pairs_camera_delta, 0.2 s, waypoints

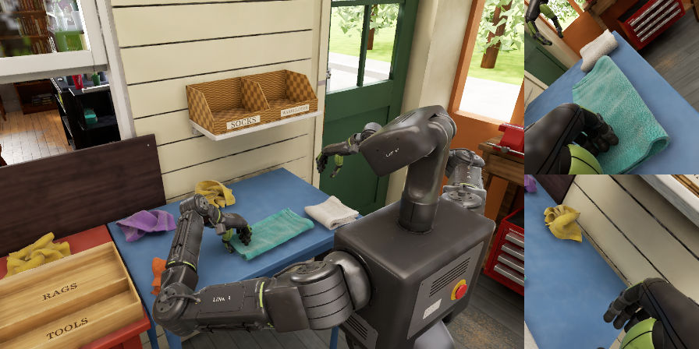R 239 -10 1326, -16 82 54, -83 -41 37, 30, tips 15 24 125, 21 69 125, 4 70 125, -13 70 122, -28 72 109. L -75 223 1124, 9 85 52, -80 38 -47, 38, tips 15 -20 124, 21 -73 125, 4 -73 125, -12 -74 121, -27 -75 109. Base. Camera 1536, -2 -89 -46

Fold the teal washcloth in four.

R: position x=+0 y=+0 z=+0 grip=+1 thumb thumb_x=+0 thumb_y=+0 thumb_z=+0 index index_x=+0 index_y=+0 index_z=+0 middle middle_x=+0 middle_y=+0 middle_z=+0 ring ring_x=+0 ring_y=+0 ring_z=+0 little little_x=+0 little_y=+0 little_z=+0 | L: position x=+1 y=+3 z=+1 grip=+1 thumb thumb_x=+0 thumb_y=+0 thumb_z=+0 index index_x=+0 index_y=+0 index_z=+0 middle middle_x=+0 middle_y=+0 middle_z=+0 ring ring_x=+0 ring_y=-1 ring_z=+0 little little_x=+0 little_y=+0 little_z=+0 | base forward=+0 left=+0 turn_left=+0.0
